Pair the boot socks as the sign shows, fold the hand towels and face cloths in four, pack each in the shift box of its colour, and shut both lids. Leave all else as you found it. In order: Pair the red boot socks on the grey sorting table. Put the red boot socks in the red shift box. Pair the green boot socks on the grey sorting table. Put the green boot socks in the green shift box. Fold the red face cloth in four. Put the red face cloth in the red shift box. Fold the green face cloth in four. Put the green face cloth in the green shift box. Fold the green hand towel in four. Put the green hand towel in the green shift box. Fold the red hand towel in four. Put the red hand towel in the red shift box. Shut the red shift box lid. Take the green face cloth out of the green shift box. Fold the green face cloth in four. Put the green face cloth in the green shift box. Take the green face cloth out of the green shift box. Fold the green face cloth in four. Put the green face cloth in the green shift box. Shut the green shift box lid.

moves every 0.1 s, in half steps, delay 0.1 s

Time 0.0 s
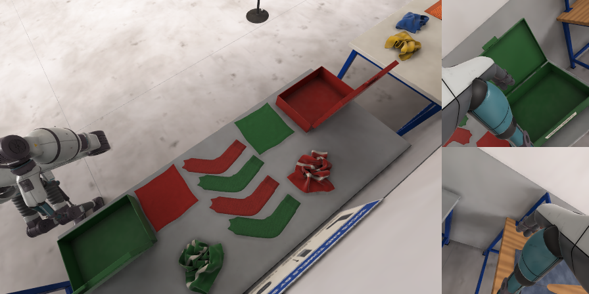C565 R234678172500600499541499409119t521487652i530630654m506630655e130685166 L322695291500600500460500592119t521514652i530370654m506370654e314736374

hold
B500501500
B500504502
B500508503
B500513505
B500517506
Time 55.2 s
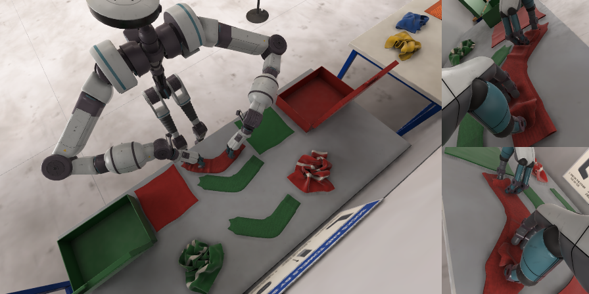C565 R438785362504600500599496487052t522522653i530596654m506594655e301709333 L498785381498600498566503575050t521476653i530406654m505405654e556714505

R492502501t500478499i500518499m500517499 L505504505t500522499i500490500m501482499
R492502499t500479499i500510500m500517499 L503504504t500518499i500492500m500486499
R492504499t500484498i500501500m500513499 L503502504
R492502499t500495500i500497501m500504500 L503502506t500504500i500501500m500496500
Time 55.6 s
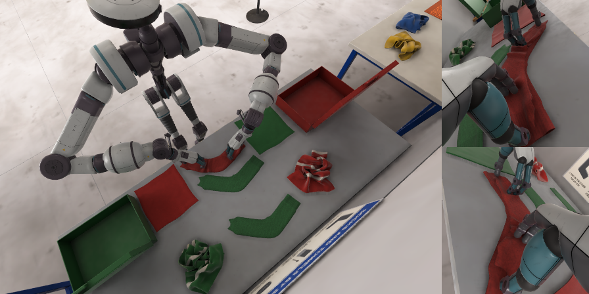C565 R437785362504600500599496487092t522500652i530611654m506613653e300709333 L498785382498600498566503575083t521495652i530397654m506387653e556713506

R492502501t500514502i500491501m500493501 L505504507t500488501i500507500m500505501
R494502501t499504502i500498501m500498501 L505504505t501475500i500514499m500510501
R494502501t499506501i500499500m500496501 L505504505t502465497i500520498m500514500
R494504499t500503500m500497500 L503504504m500512499
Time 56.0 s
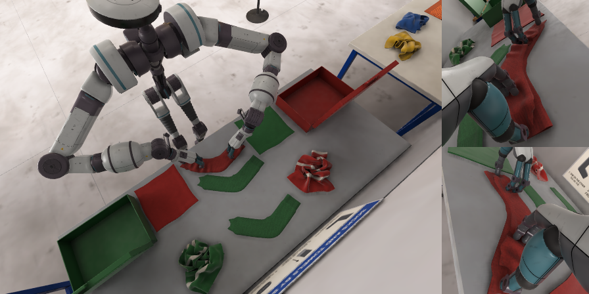C565 R435785363503600500599496487083t521505654i530607655m506611654e298708334 L499785384498600498566503575053t522476653i530410654m506395654e556713507

R492504499 L504504503t501485498i500510499m500511499
R492504501t500501500i500498500m500499500 L506502503t500499500m500509500
Rt500512500i500489500m500495500 L504502503t499505501
R498502500t499500500i500499500m500499500 Lt499506502i500501501m500504501
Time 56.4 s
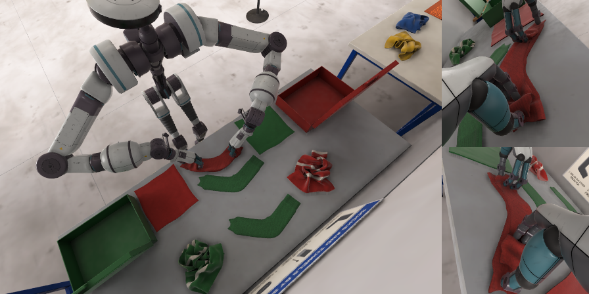C565 R434785363503600500599497487076t522510654i530605655m506608654e297707334 L500785384497600498566504575030t522462651i530418653m506407654e556712508

Ri500502500 Lt499505502
Rt500495499i500506500 L502504500t500505501i500500501m500502500
Ri500504500 Lt500503501m500503500
Rt500496499i500502500 Lt500503501
Rt500497500i499500500 Lt500503501
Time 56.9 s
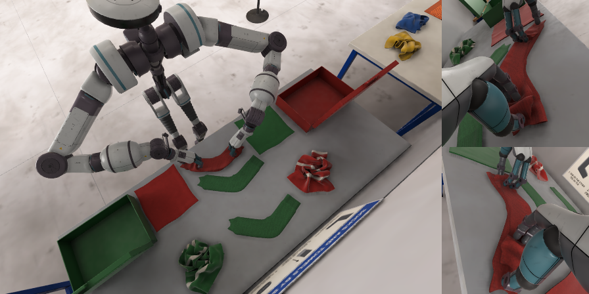C565 R434785363504600500599496487078t521509653i530608655m506607654e297707334 L500785384497600497566504575032t522466652i530418654m506409654e556712508

Ri500499500 Lt500504501
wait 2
R500492500500500502500 L500494500
R500478500 L500478500502500498500
R502458500499500504500t501500500 L500458498503500496500
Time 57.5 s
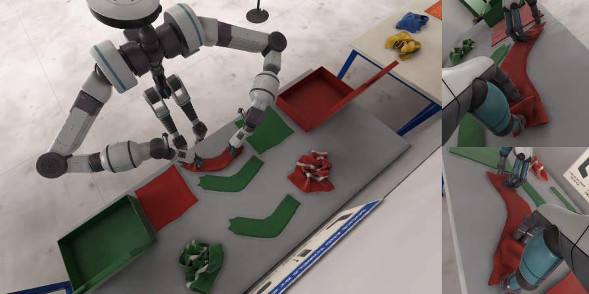C565 R434783363503600499599497487080t521507653i530607655m506608654e297706334 L500783384498600498566503575035t522469653i530418654m506410654e556712508

R502442500501500506500t500501500 L500440498503500496500t500502500i500496500m500503500
R504436497 L503434494503500496500t500505500i500492500m500499500
R506436489t500501500 L509434489502500498500t500508500i500489500m500495500
R509440477500498502500 L515438482t500510500i500488500m500491500
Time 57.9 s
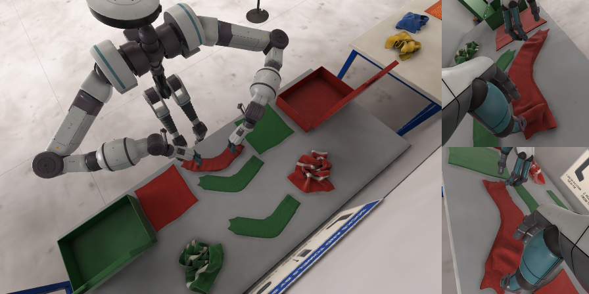C565 R434770361500600500599500487079t521508653i530607655m506608654e298701332 L501770383500600499566500575043t522474653i530411654m506410654e558707506

R514444468 L522444475t500511500i500488500m500490500
R517450460500498500500 L528450467t500512500i500488500m500489500e510480473
R520454454e510472485 L533454462
R521458448500498500500 L535460460
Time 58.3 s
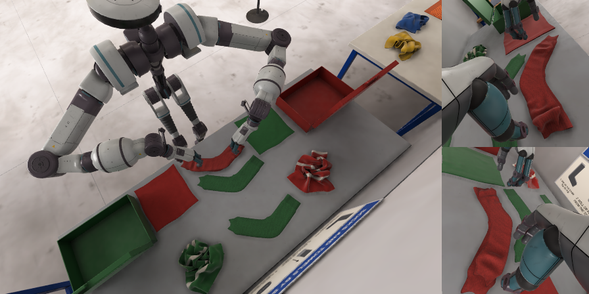C565 R437759353500600499599500488079t521508653i530607655m506608654e300696329 L507759377500600500566500575069t522487653i530397654m506397654e560703501

R521462446 L538464459
R521470450 L535470460
R518474454 L533474462500500500500
R513482463500498500500 L526482469
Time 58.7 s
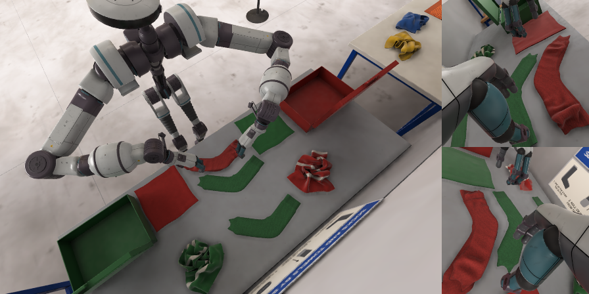C565 R442752343500600499599500489079t521508653i530607655m506608654e302693327 L515752368500600500567500575072t522488653i530396654m506396654e561702494

R510486473 L519488478
R506492485 L511494489
hold
hold
